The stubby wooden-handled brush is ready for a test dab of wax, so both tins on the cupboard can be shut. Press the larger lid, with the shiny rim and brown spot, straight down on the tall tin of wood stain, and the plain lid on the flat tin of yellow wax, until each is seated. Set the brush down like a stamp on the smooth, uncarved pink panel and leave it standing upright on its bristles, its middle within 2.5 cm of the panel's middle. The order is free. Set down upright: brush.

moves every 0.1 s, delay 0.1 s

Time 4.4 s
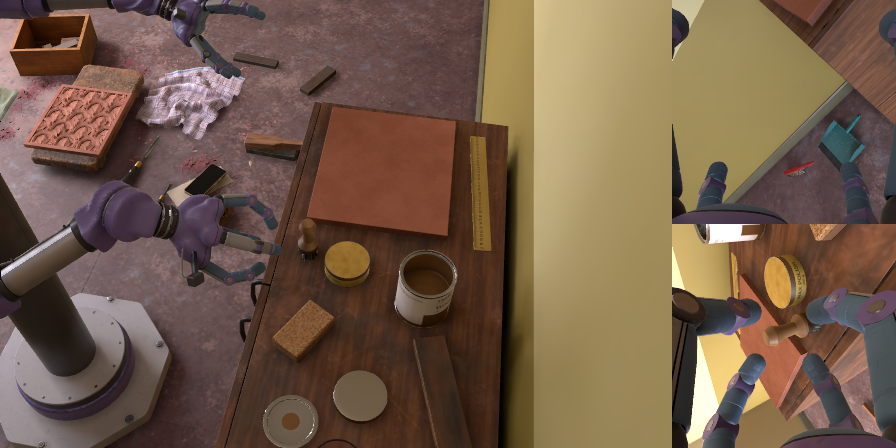C552 R469761437581557516447558562062t500459679i541500679m500541679r459500679 L445768595591532474471506404196t500610679i610500679m500390679r390500679

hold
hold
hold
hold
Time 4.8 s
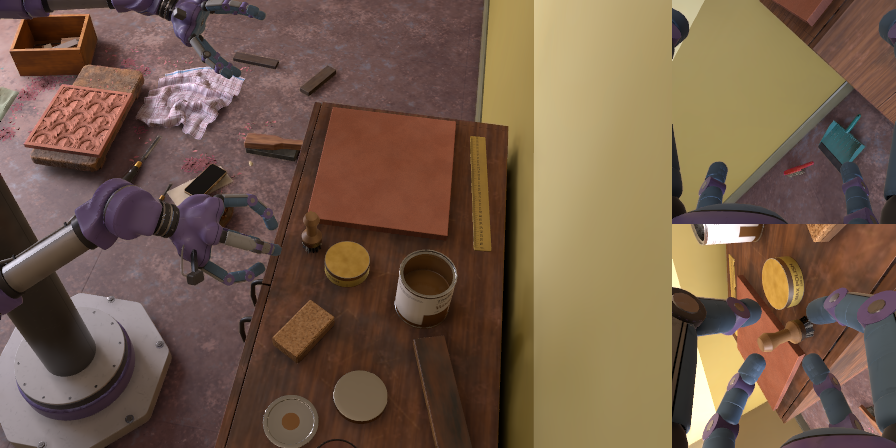C552 R469761437581557515447558562062t500459679i541500679m500541679r459500679 L445768595591532474471506404196t500610679i610500679m500390679r390500679

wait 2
R504500509500498500500t500504501i495500500m500495500r506500500
R510501519500497500500
R515502529500495500500t500505500i494500500m500494500
R518504534500494500500t500503499i496500499m500496499r504500499
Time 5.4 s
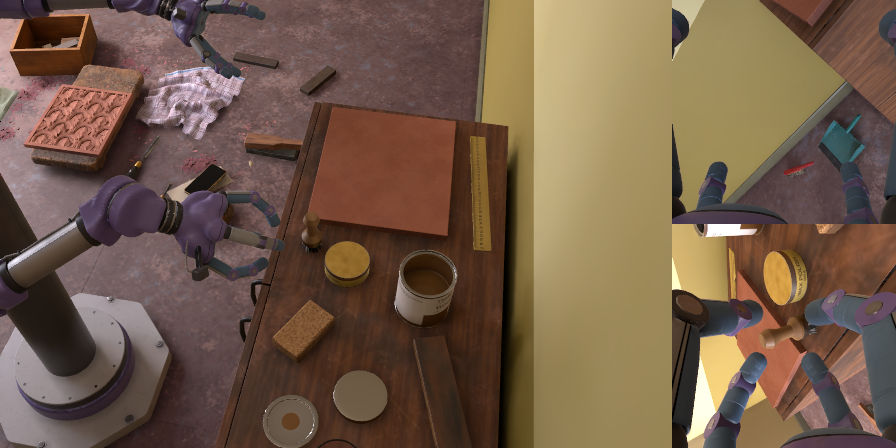C552 R471761441580557517446558561057t500462679i538500679m500538679r463500679 L445768595591532474471506404196t500610679i610500679m500390679r390500679

R523508534500494500500t500507497i490500496m500490496r510500496
R526511531500495500500t500503499i496500499m500496499r504500499
R526515522t500505499i493500498m500493498r507500498
R524516513t500505498i492500497m500492497r507500497
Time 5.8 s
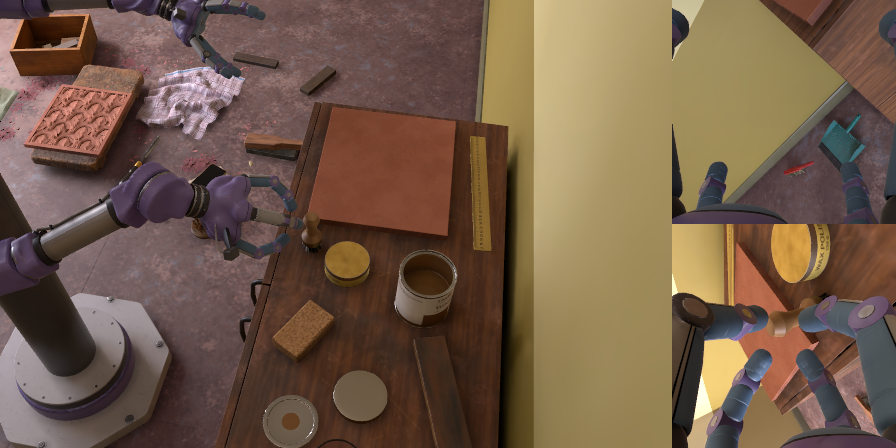C552 R482765456578557524441558555043t500468677i530500677m500530677r470500677 L445768595591532475471506404196t500610679i610500679m500390679r390500679

R519514507t500498502i504500502m500504502r495500502
R513510503t500496502
R506505501
R502502500i504500501m500504501
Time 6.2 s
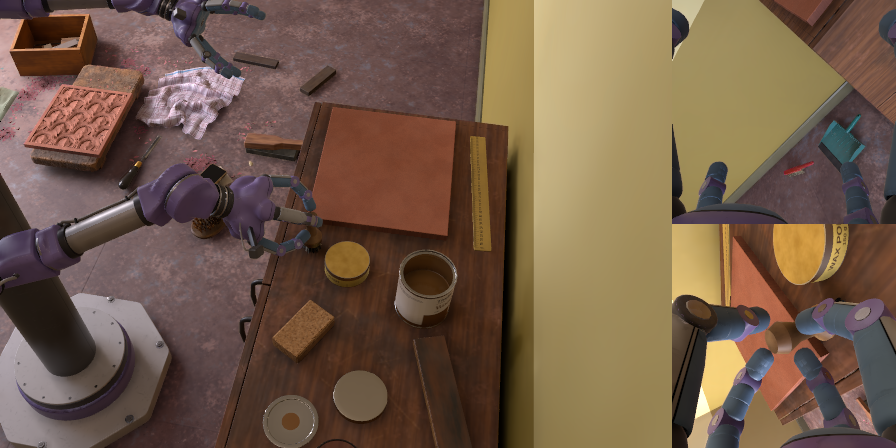C552 R489770459578557524441558555043t500467678i530500678m500530678r469500678 L445768595591532474471506404196t500610679i610500679m500390679r390500679

Rr499500500
hold
Rt500505500i495500500m500495500r505500500
hold
Rt500505500i495500500m500495500r505500500
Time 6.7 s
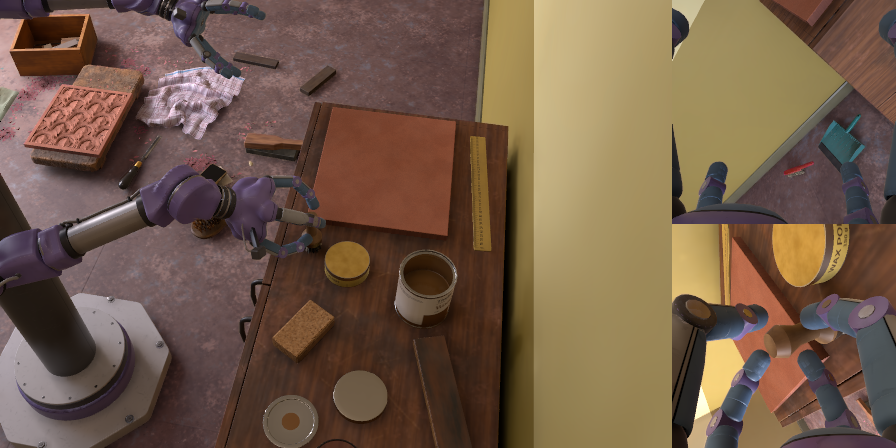C552 R489771459578557524441558556045t500468679i532500679m500532679r468500679 L445768595591532474471506404196t500610679i610500679m500390679r390500679

Rt500505500i495500500m500495500r506500500
Rt500505500i495500500m500495500r505500500
Rt500505500i495500500m500495500r506500500
Rt500506500i494500500m500494500r501500500
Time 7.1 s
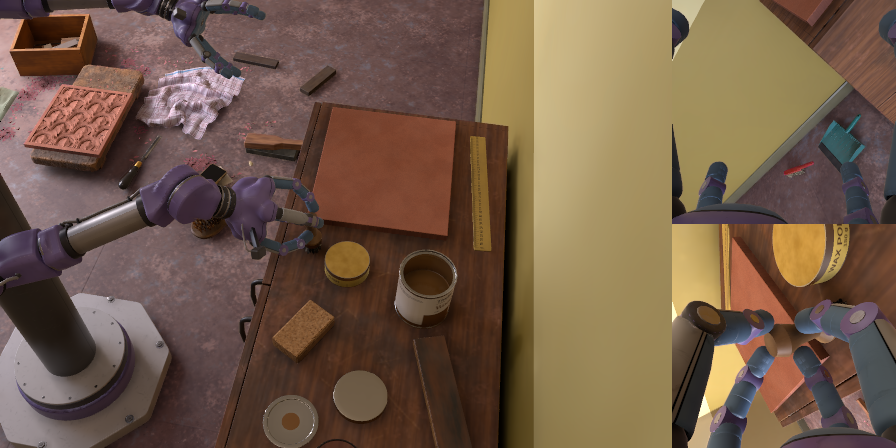C552 R489770459579557524441558556032t500474679i526500679m500526679r473500680 L445768595591532474471506404196t500610679i610500679m500390679r390500679

Rt500500499i494500500m500494500
Ri494500500m500499499
Rt500505498i497500498m500495497r507500497
Rt500511496i492501495m501490494r513500494
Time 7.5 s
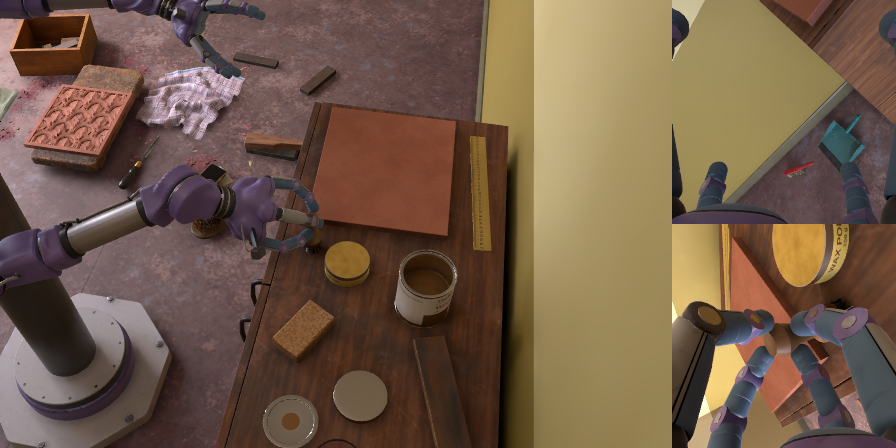C552 R489771459578557524441558556031t500474679i522499680m499524680r472500680 L445768595591532474471506404196t500610679i610500679m500390679r390500679

Rt500511496i491501494m501488494r515500493
Ri490500495r514499494
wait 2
R503492504500499500500m500488495
R507483509500498500500
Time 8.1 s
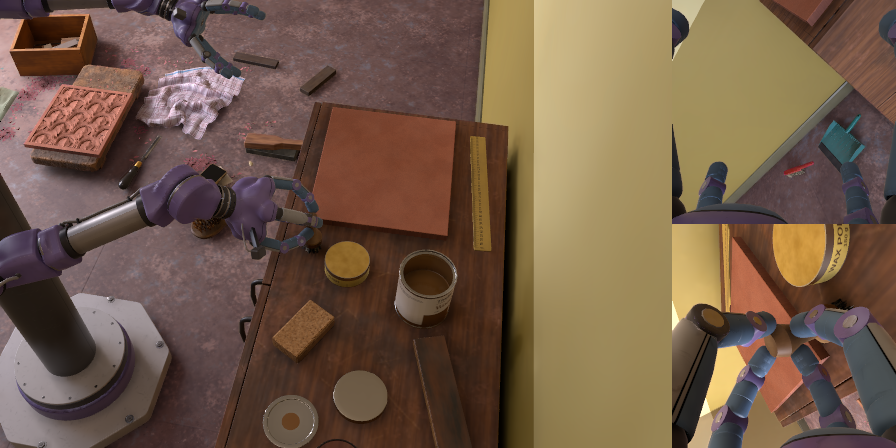C552 R489770459579557524441558556028t500476679i522500679m500524679r474501680 L445768595591532474471506404196t500610679i610500679m500390679r390500679

R514478517500496500500
R519481524500495501500t500510495i489501494m499486493r515497493
R525484531500494501500t500511495i487501493m499485492r516497492
R528488536500493500500t500512495i486501493m499484492r517497492
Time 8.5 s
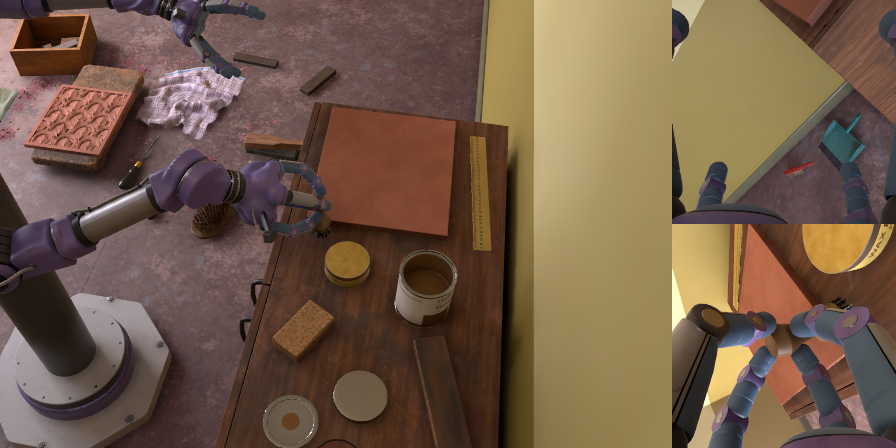C552 R494763466577557528438558553028t500476679i522500679m500524679r474501680 L445768595591532474471506404196t500610679i610500679m500390679r390500679

R530491539500492500500
R531493539500492500500
R531494539500492499500
R531496539501493499500
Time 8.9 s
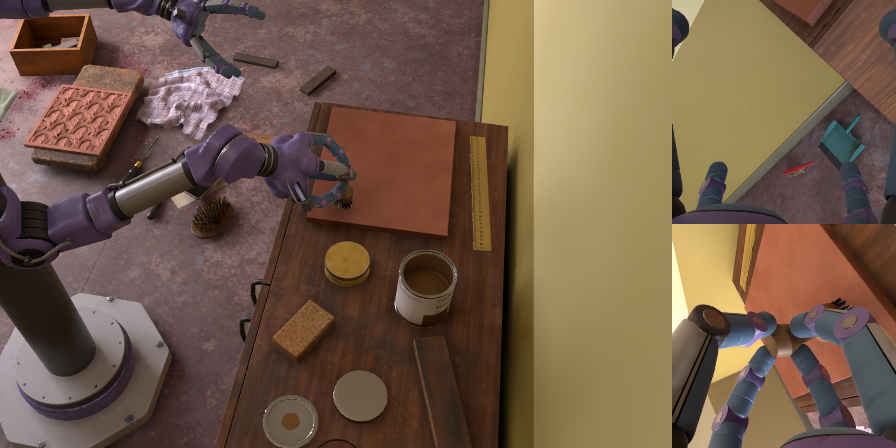C552 R509759484573558537431558544027t500477680i521500679m500523679r474501680 L445768595591532475471506404196t500610679i610500679m500390679r390500679

R531499540501493500500
R530501539500492500500
R528505535500493500500
R524509531500494500500
